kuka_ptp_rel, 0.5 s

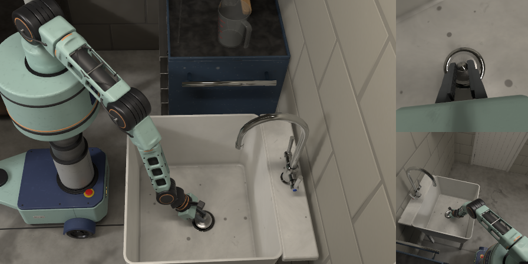R joints 44 101 1 62 132 27 19, 566 -402 21, 64 -13 -75, -21 -98 0, 19. Torso joints 245. Camera 416 -1214 1738, 7 58 -81, 100 -6 4

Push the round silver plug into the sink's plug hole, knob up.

PTP_REL {A1 0.20, A2 1.68, A3 0.35, A4 -2.52, A5 -1.46, A6 -0.80, A7 1.20}
GRIP(0.0)
